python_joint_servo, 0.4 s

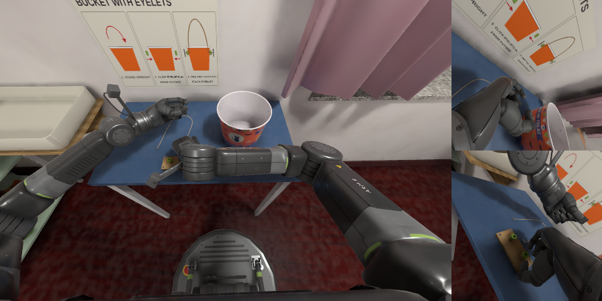R joints 70 7 -81 112 21 -86 65, 426 129 19, 13 7 -99, 86 49 15, 16, tips 17 25 106, 17 68 107, 6 43 74, -10 40 66, -22 40 59. L joints 48 52 -47 108 74 -20 90, 568 108 134, 13 -99 -4, -94 -14 31, 15, tips 17 -26 106, 17 -68 108, 6 -43 74, -10 -40 67, -22 -39 60. Torso joints 174. Base. Head -2 47. Camera 158 0 490, 54 -2 -84, -3 -100 1
right.servo_j([1.214, 0.129, -1.415, 1.954, 0.366, -1.498, 1.134])
right.gripper.move(0.016)
right.move_thumb(0.017, 0.025, 0.106)
right.move_index(0.017, 0.068, 0.107)
right.move_middle(0.006, 0.043, 0.074)
right.move_ring(-0.010, 0.040, 0.066)
right.move_little(-0.022, 0.040, 0.059)
left.servo_j([0.841, 0.912, -0.814, 1.880, 1.300, -0.346, 1.571])
left.gripper.move(0.015)
left.move_thumb(0.017, -0.026, 0.106)
left.move_index(0.017, -0.068, 0.108)
left.move_middle(0.006, -0.043, 0.074)
left.move_ring(-0.010, -0.040, 0.067)
left.move_little(-0.022, -0.039, 0.060)
torso.move(0.174)
base.move(0.000, 0.000, 0.000)
head.move(-0.028, 0.822)

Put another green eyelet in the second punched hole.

right.gripper.move(0.008)
right.move_thumb(0.017, 0.030, 0.106)
right.move_index(0.017, 0.063, 0.107)
right.move_little(-0.021, 0.040, 0.060)
head.move(-0.027, 0.820)
